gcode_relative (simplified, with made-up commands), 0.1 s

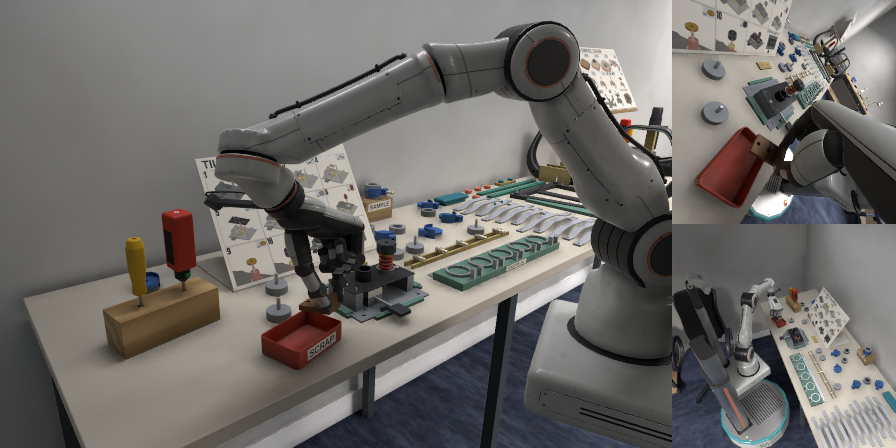R 509 236 101, -25 1 -97, -7 -100 1, 5, tips 19 51 176, 22 91 177, 9 63 89, -15 61 80, -31 60 72. Base. Camera 134 880 476, 47 -83 -31, -87 -49 1

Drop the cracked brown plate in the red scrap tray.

G91 G1 X4.4 Y9.0 Z-4.6 A0.0 B-0.5 C-1.1 S0.0
M100 (thumb) -0.6 1.0 0.1
